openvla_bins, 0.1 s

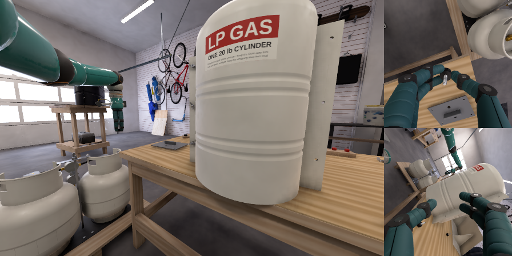R 441 23 53, -83 -7 55, 19 -96 18, 40, tips 0 -29 146, 12 28 147, -12 28 146. L -366 -1 640, 0 99 15, -55 -12 83, 11, tips 0 13 145, 12 -14 146, -12 -16 146. Base. Head 34 7. Camera 846, 0 -99 -13

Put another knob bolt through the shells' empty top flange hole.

128 128 128 128 128 128 80 128 128 128 128 128 128 128 128 128 128 128 128 128 128 128 0 128 128 128 128 128 128 128 128 128 127 114 134 128 128
